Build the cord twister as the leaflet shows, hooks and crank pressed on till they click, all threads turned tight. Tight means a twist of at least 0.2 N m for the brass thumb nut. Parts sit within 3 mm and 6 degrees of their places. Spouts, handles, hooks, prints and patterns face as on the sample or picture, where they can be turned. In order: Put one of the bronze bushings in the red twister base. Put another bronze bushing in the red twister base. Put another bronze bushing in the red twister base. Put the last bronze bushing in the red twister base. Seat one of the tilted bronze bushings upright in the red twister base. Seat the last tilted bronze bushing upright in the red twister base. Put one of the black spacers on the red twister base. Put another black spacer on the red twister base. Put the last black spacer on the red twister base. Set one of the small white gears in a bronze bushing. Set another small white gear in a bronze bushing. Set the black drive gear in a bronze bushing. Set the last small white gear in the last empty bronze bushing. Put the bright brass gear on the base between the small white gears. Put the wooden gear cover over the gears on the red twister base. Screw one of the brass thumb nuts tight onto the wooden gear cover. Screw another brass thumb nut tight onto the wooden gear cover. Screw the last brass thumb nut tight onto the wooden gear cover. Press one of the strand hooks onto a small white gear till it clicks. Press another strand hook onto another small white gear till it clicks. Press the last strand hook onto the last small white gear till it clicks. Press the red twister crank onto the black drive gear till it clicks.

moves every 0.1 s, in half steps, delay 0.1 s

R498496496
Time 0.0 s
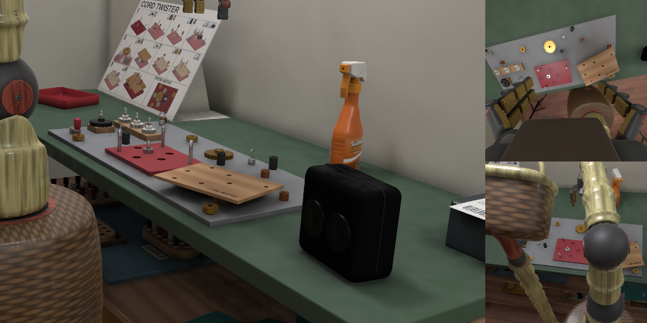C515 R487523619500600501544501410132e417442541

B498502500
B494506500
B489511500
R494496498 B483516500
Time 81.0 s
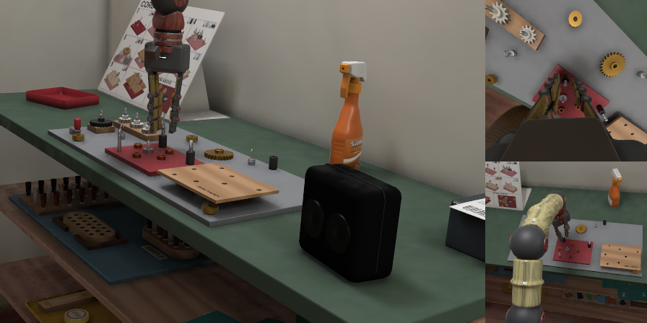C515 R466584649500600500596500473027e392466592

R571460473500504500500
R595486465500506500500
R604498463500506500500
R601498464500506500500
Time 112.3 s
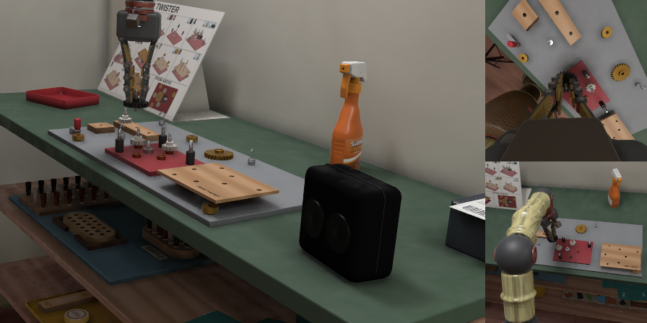C515 R450570649499600501600501500014e379457585

R552498414
R547510421498498499500
R541526431
R529544452
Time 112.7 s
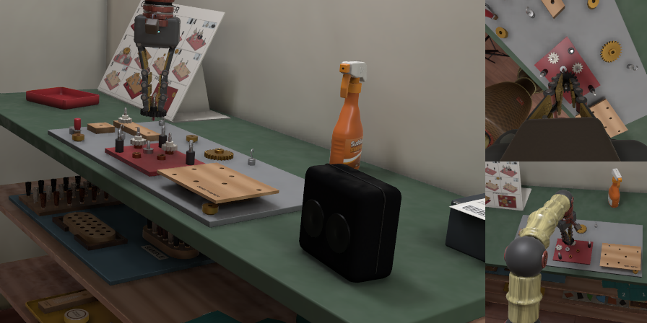C515 R462571631499600501600501501014e383457579

R517552471
R507546486
R500532493
R496516495
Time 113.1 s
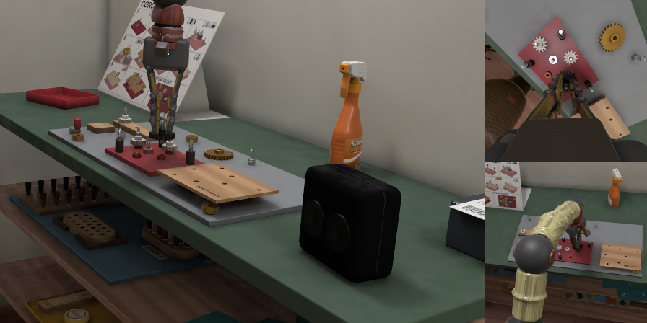C515 R467582624500600500600500501014e388460579

hold
hold
hold
R500498500
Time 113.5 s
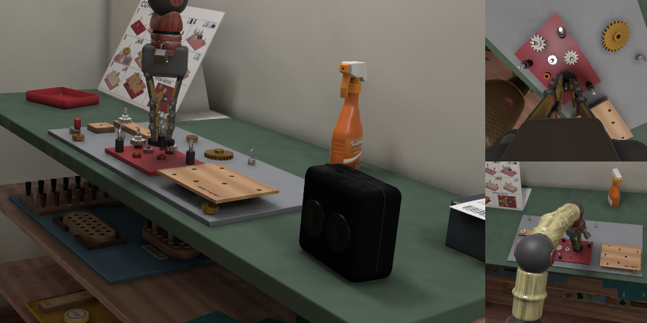C515 R466584623500600500600500501014e389460579

R500500500
R500504500500498500500
R498506499
R498506496
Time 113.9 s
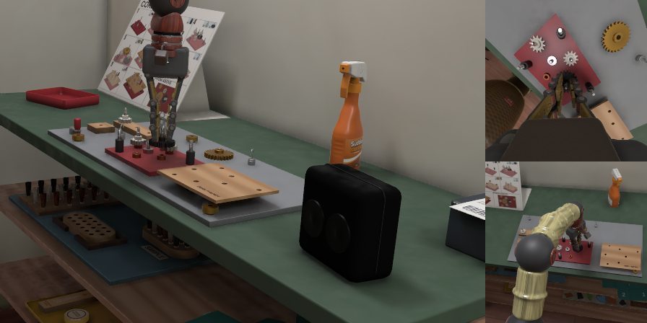C515 R467585624500600500600500502014e389461579

R498506496
R499506497
R499506497
R499506497
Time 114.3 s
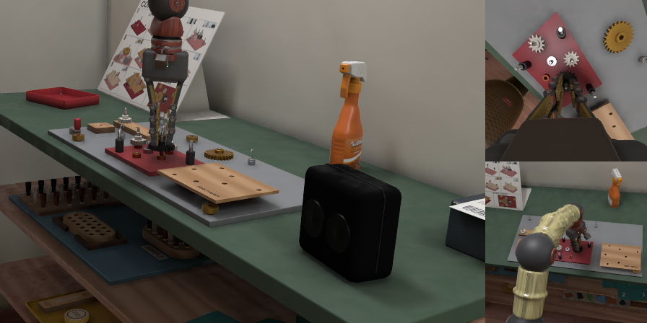C515 R467587624500600500600500502014e390462580

R498508496
R498508496
R498506496
R499504497
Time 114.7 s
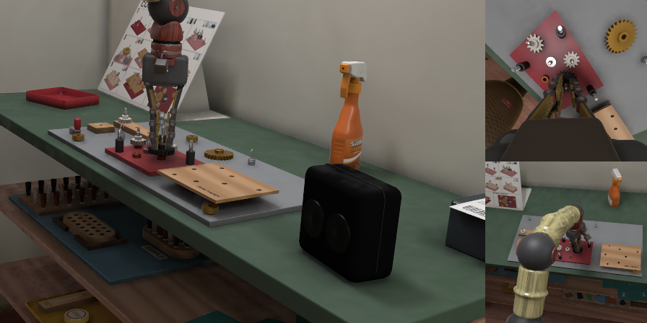C515 R467589624500600500600500502014e391462580

R499502497
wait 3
R498496496500500500510
hold
hold
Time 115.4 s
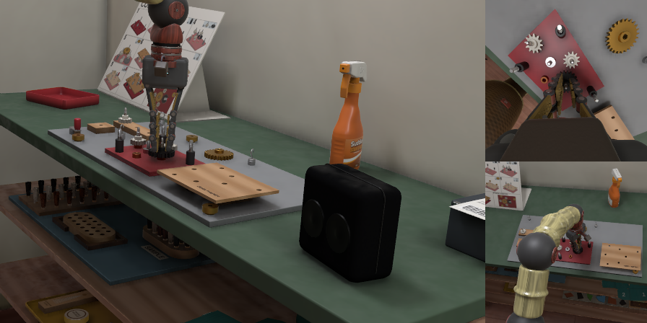C515 R467590624500600500600500502014e391463580

hold
hold
hold
R499494497
